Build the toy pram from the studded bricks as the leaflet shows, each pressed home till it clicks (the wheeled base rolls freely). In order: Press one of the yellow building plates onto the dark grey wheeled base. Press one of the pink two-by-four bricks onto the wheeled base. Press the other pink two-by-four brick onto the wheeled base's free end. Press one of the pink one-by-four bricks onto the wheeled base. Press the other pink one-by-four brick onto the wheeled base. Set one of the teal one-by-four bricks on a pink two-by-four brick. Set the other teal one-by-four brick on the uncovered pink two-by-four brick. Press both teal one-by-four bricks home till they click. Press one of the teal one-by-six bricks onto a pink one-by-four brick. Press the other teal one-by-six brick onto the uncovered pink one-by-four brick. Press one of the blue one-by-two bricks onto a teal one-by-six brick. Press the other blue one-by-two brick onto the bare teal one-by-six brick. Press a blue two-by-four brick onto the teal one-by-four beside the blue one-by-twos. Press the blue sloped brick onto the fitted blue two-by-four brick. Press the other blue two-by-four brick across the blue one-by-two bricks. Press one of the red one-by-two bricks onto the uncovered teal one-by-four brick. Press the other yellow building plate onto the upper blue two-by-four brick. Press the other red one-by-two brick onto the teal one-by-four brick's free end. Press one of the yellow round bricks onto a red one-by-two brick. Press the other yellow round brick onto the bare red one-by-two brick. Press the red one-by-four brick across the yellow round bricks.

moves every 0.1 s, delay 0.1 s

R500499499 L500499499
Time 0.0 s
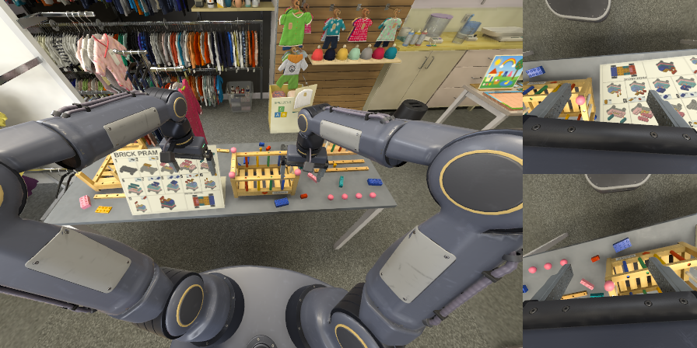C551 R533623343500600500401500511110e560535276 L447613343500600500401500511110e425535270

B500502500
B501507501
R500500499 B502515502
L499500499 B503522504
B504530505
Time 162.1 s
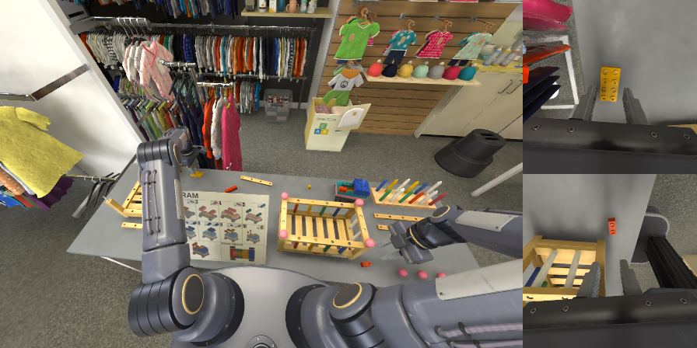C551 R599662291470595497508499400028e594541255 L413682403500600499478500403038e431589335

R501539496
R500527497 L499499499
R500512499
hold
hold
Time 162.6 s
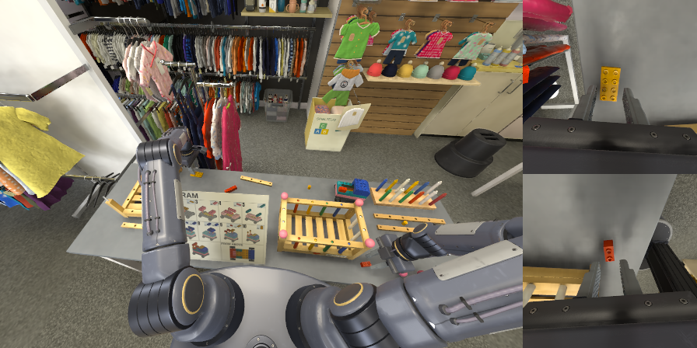C551 R600681289470595497508499400028e606552264 L413682403500600499478500403038e431588335

hold
hold
hold
R501500500
hold
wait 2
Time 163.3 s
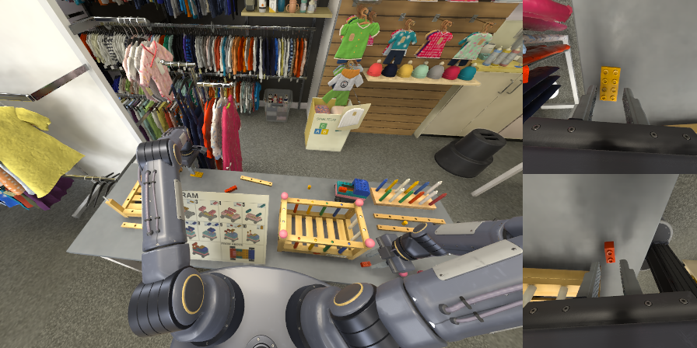C551 R600681290471596497508499400028e606552265 L413682403500600499478500403038e431588335

R499504498 L498507500
R499509498 L497515500501500500500
R499514499 L497520500
R499515499501500500500 L499517499500500500475
R499515499 L500510499
R500512499500500500479 L501503499
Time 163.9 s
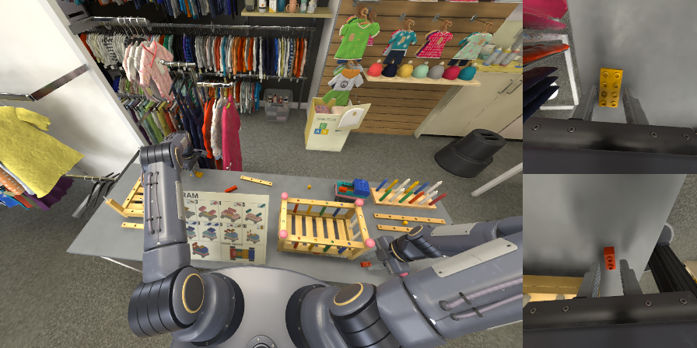C551 R600685290471596497508499400028e609556267 L412688403500600500478500403038e430593336

hold
R501501499
hold
hold
R500500500 L500499499
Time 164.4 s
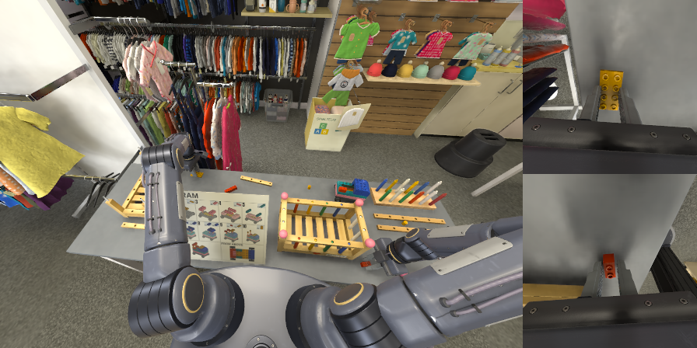C551 R600689289471596497508500400015e611558268 L413690403500600500478500403025e430594336

hold
hold
hold
R500491500 L501491499
R502480501500501499500 L502483498500501500500
R509470505500505495500 L507472497501503500500
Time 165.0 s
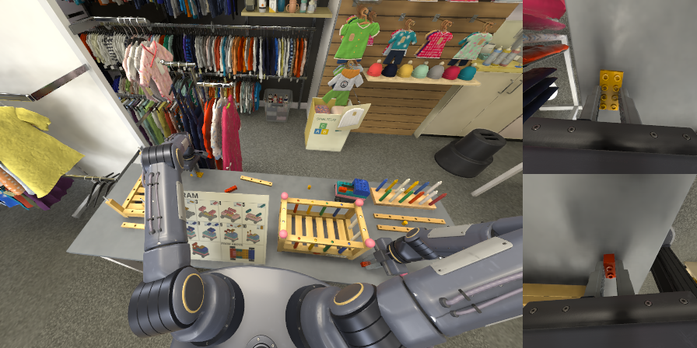C551 R600688290471596497508500400015e610557268 L413689403500600500478500403025e430593336

R518465511499510490500 L514468495500507500500
R529468518498515485500 L529469493500514500500
R535476522498518482500 L543477489500520500500
R531484520499516484500 L552483487500524500500
R522489514500512489500 L556485486499526500500
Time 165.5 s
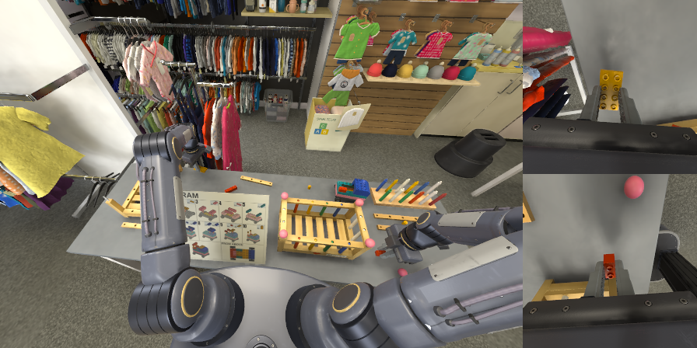C551 R609674295486599499491498400015e598546265 L422676401500600500464500407025e436579332

R511495506501506494500 L556486486499526500500
L556487486500526500500
L557487485500526499500
L556487485500526499500
L555487486500526500500
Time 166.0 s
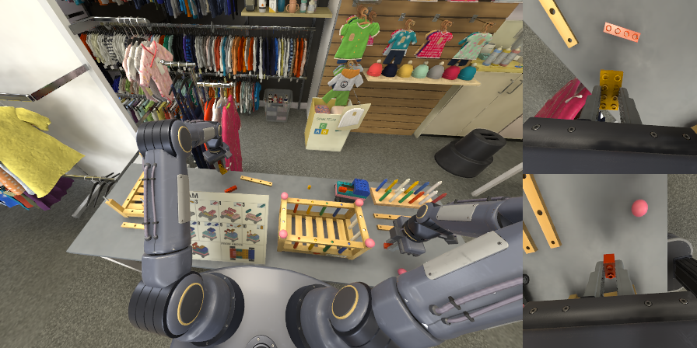C551 R617670301500600500477500403015e595544267 L451669394500600500426500433025e447567327

L556487486500527500500
R500499499 L556487486500526500500
L555487486500525500500
L555488486500526500500
L555488486500526499500
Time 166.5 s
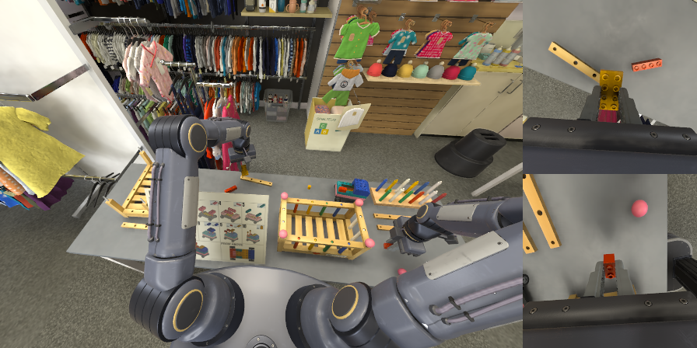C551 R617670300500600500477500403015e595544267 L480663387500600500403500474025e457562324

L550489487499524499500
L544489489500521499500
L532492491500515500500
L521495494500510500500
L510497497500505500500
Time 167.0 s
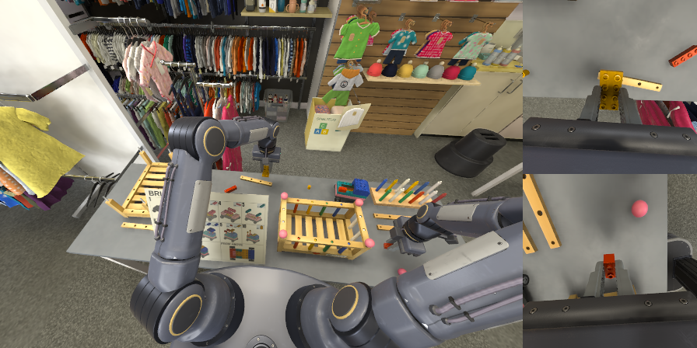C551 R617670300500600500477500403015e595544267 L507657380500600500402500518025e467563322

hold
L499499499
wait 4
L498500499
hold
hold
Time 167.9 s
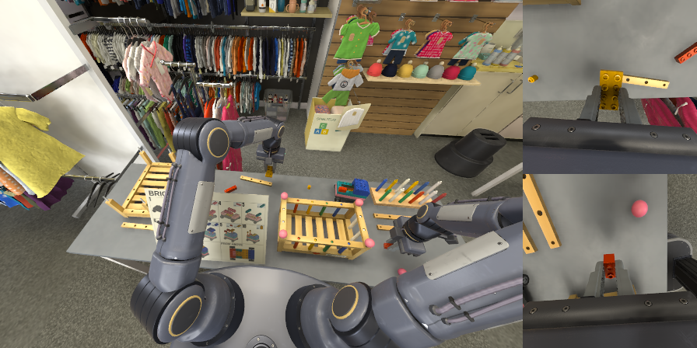C551 R617670300500600500477500403015e595544267 L510656380500600500403500523025e468563322

hold
B500499500
B500494500
B500483500
B500470501
L502499499 B500458501
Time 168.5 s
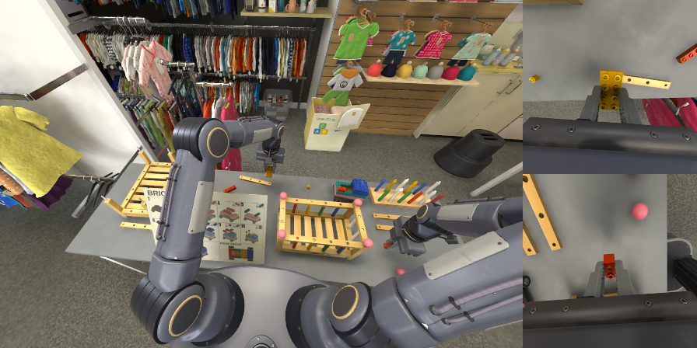C551 R618670300500600500477500403015e596544266 L510656380501600500403501523025e470563322

B500448501
B500441500
B500437501
B501433501
B501434501
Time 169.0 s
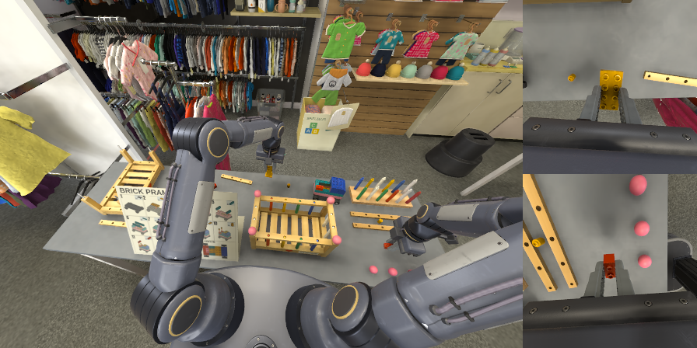C551 R617670300500600500477500403015e596544266 L510656380500600500403500523025e469563322

B500435501
B500441501
B500446501
B500456500
B500465500
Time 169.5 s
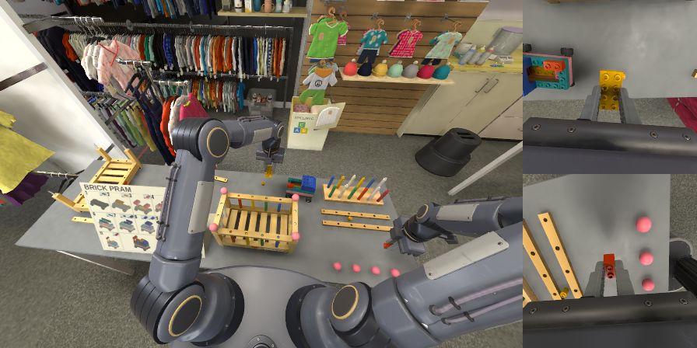C551 R617671301500600500477500403015e594544267 L509656380500600500403500523025e467563323

B500478500
hold
hold
hold
hold
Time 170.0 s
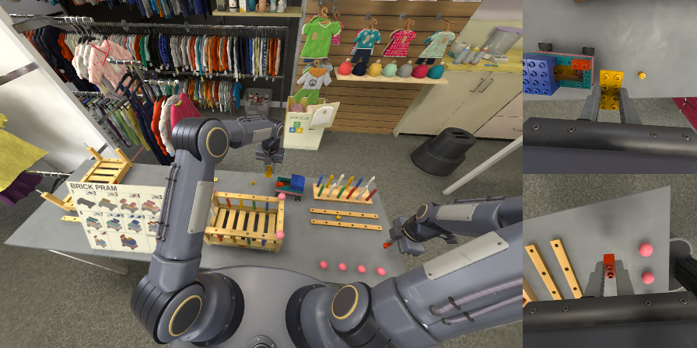C551 R616670301500600500477500403015e594544267 L509656380500600500403500523025e468563322

hold
hold
hold
hold
L507498497
L518497495
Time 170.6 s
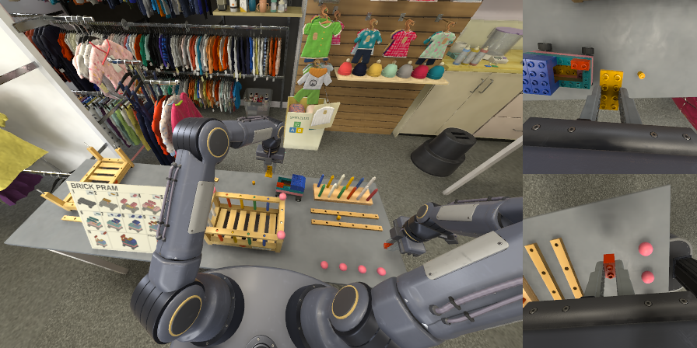C551 R617670300500600500477500403015e595544267 L509656380500600500403500523025e468563322

L533497492
L543499489
L549503488
L548507489500501500500
L535508492
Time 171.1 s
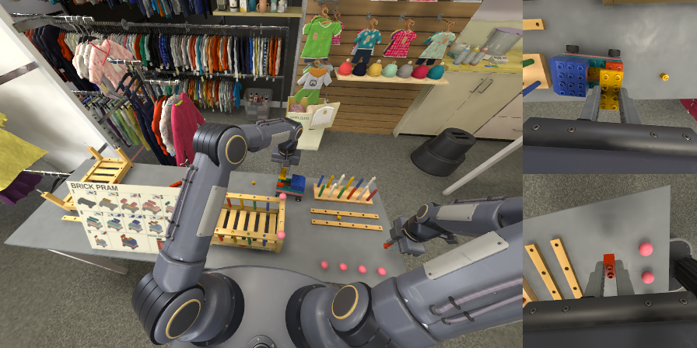C551 R617670300500600500477500403015e595544267 L527656376500600500403500523025e480567321

L523507493
L511504496
hold
hold
hold
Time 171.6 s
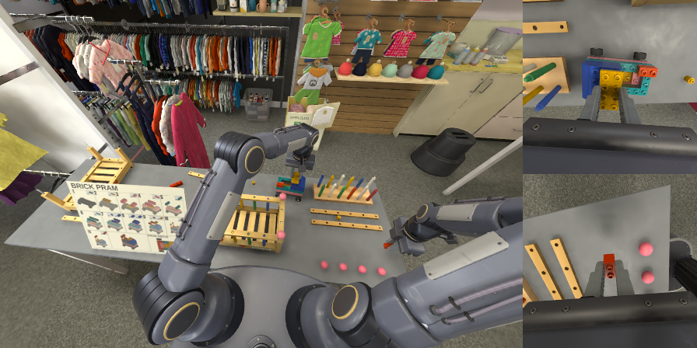C551 R617670300500600500477500403015e595544267 L539659373500600500403500523025e487572321

L499503499
L499506499
L499507499
L499504499
L499502500
L499501500
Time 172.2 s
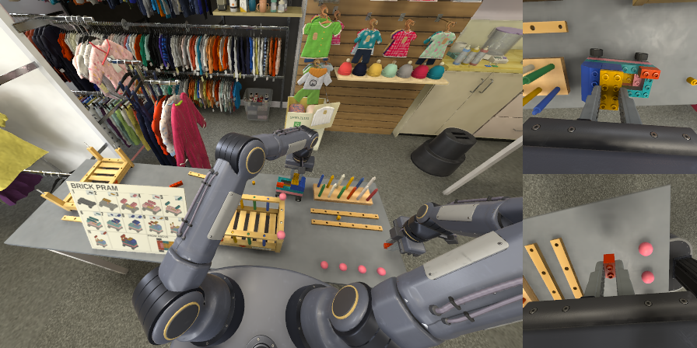C551 R617670300500600500477500403015e595544267 L539662373500600500403500523025e488573321

hold
L499501499
hold
hold
hold
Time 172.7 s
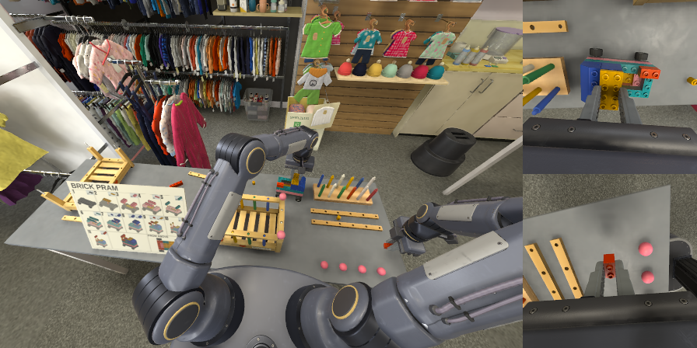C551 R617671301500600500477500403015e595544267 L539662373500600500403500523025e488574322

L499505499
L499509499
L498512499
L498516500
hold
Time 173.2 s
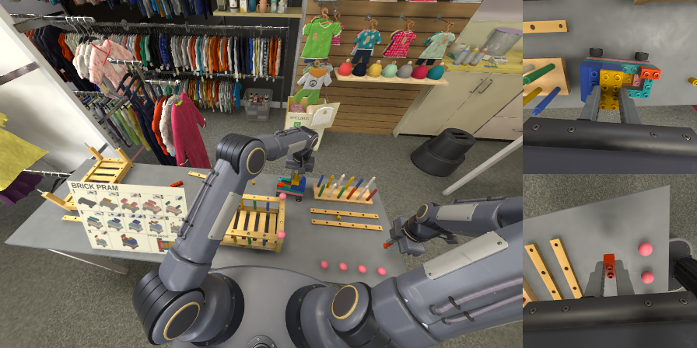C551 R617670301500600500477500403015e595544267 L539663374500600500403500523025e488574322

hold
L497513500
hold
hold
L497508499500500501510
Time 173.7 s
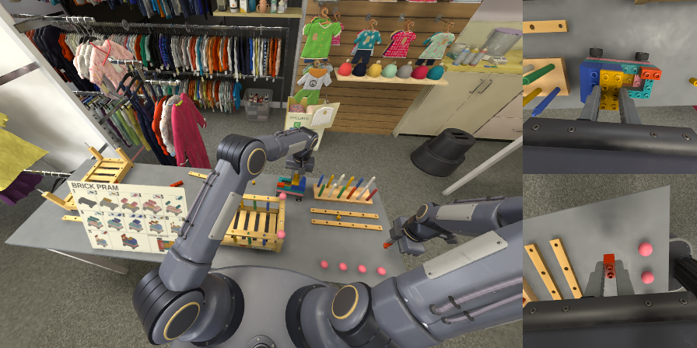C551 R617671301500600500477500403015e595545268 L539663374500600500403500523025e488575323

L498503499
L498500499
L499498499
L499496499
L499494499
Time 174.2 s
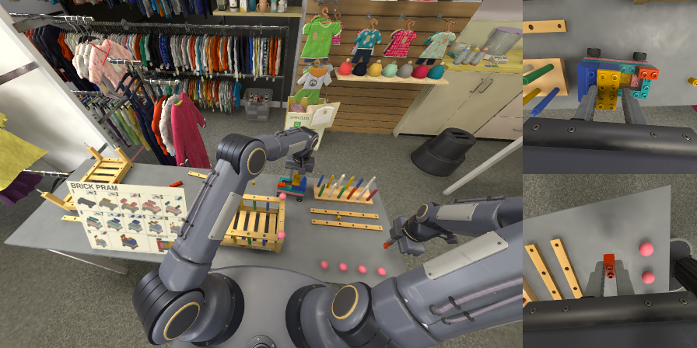C551 R617670301500600500477500403015e595544267 L539663373500600500403500523035e488574322

L495489500
L490485501500500500493
L477484505
L464486509500501499500
L452492512
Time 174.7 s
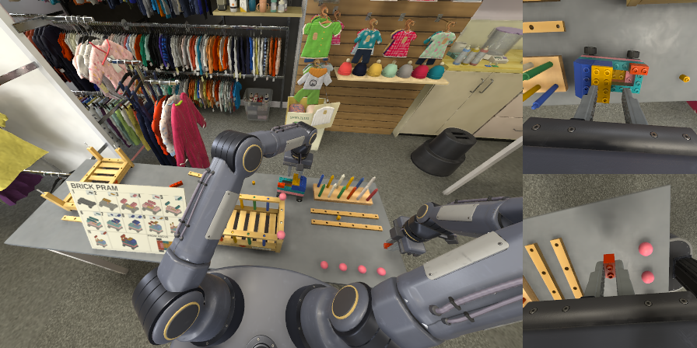C551 R617670301500600500477500403015e595544267 L535658374499600500403499523035e485570321

L445498513500501500500
L445509514
L447518514500501500500
L451529512500501500500
L457536510500501500500
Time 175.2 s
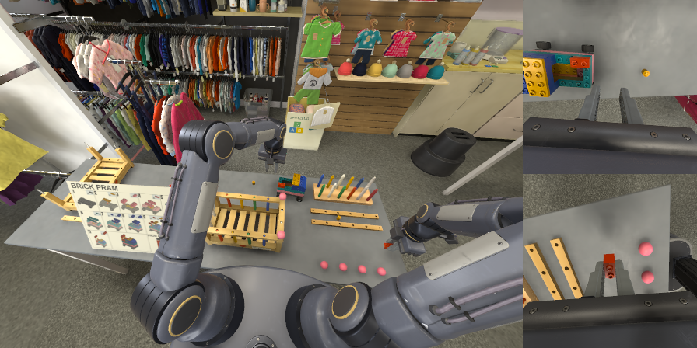C551 R617670301500600500477500403015e595544267 L512658381500600500403500525028e469565324

L464539508
L470538507
L479529505501501500500
L487520502
L494509501
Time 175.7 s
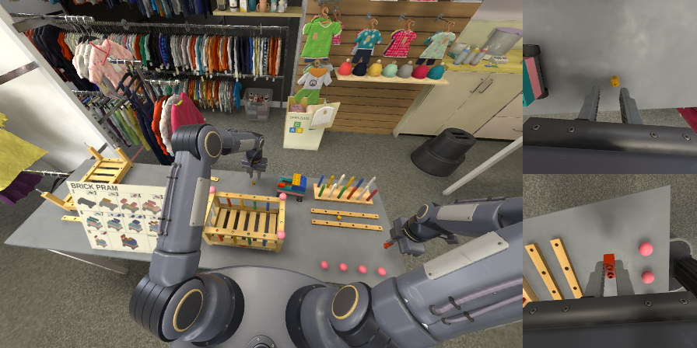C551 R617670300500600500477500403015e595544266 L492678386500600500404500526028e461573330

hold
hold
L500499499
hold
hold
hold
L500499499
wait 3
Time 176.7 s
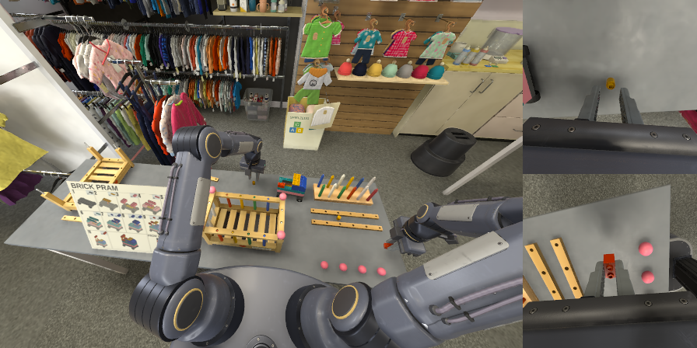C551 R617670300500600500477500403015e595544266 L490681387500600500404500527028e461574331

L499505500
L499510500
L498515500
L498516500
L498515499
L499512499500500500479
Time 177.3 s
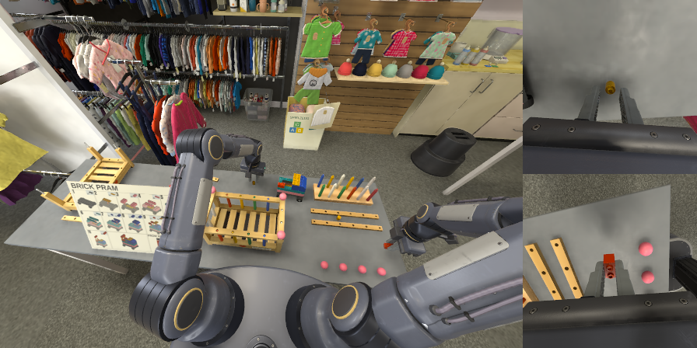C551 R617670300500600500477500403015e595544267 L490685387500600500404500527028e462578333

L499506498
L499502498
hold
hold
hold
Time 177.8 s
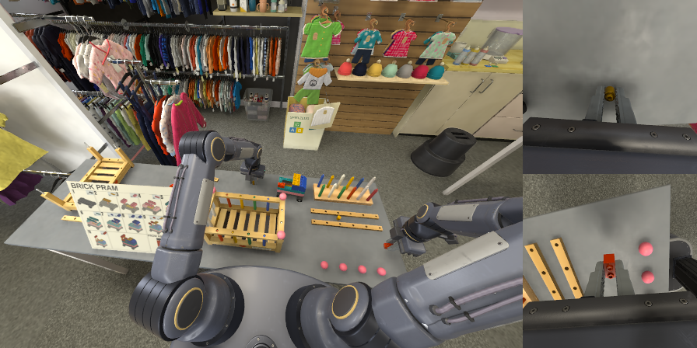C551 R617670300500600500477500403015e595544266 L490690387500600500404500527015e462580334

hold
hold
R493496505 L499492499
R485493512500500501500 L497483499
R473489522501500502500 L492471497
R464487530501500504500 L484465495
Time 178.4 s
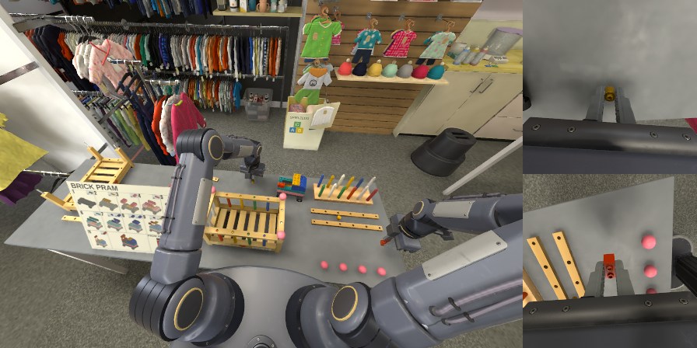C551 R614669303500600500477500403015e594544267 L490686387500600500404500527015e461578333

R457487536501500504500 L474466494
R453488540501500504500 L467472492
R451488541501500504500 L470481492
R452489541502500505500 L479489494
R452489541502500505500 L489495497
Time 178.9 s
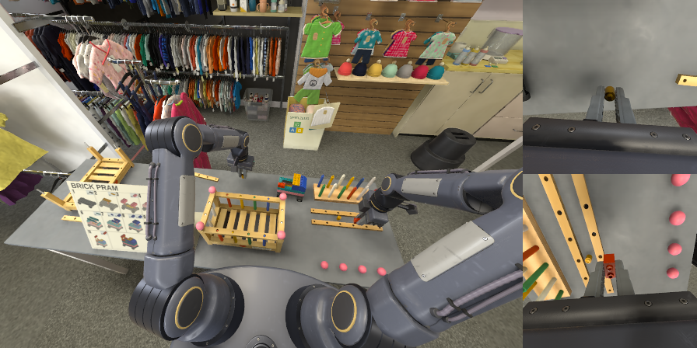C551 R591663324492600501477500403015e589543273 L477671384500600500404500527015e452566326

R452489541501500505500 L496498498
R452489540501500505500
R451490541501500505500
R453490540502500504500
R452491541502500504500
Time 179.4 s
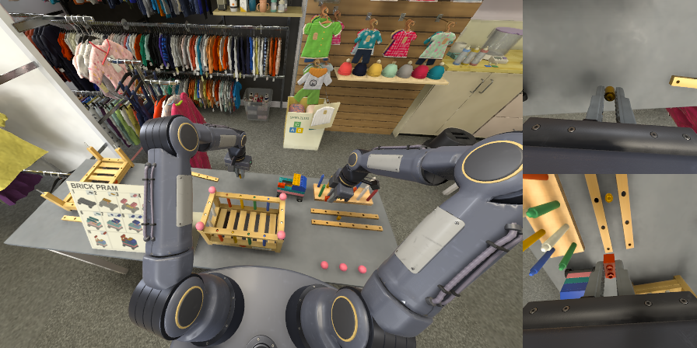C551 R566658346484599503477499403015e584546285 L475671383500600500404500527015e451564325

R453493540502500504500
R453495540501500505500
R452497541501500505500
R452499542501500505500
R454502539502501504500
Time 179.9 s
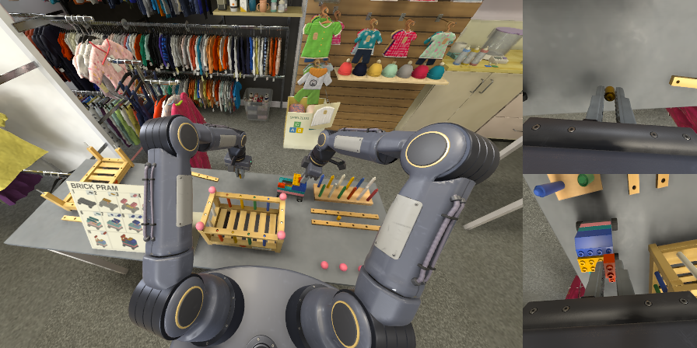C551 R542655367476597505477499403015e575553300 L475671383500600500404500527015e451564325

R458503535502500504500
R469503526502500503500
R480503517
R490501508
hold
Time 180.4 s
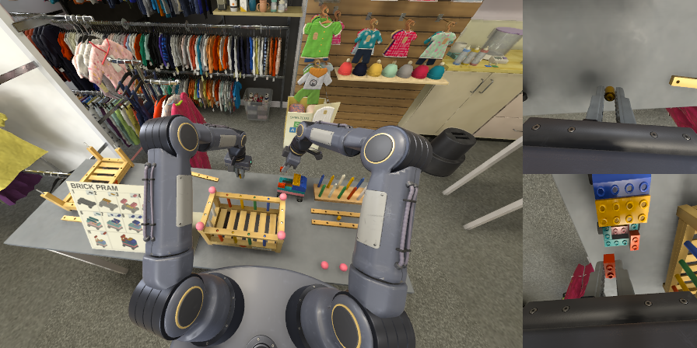C551 R525657382472596507477500403015e566563312 L475671383500600500404500527015e451564325

R501499499
hold
hold
hold
R503508498500500501500
R506516497499500501500e501508506
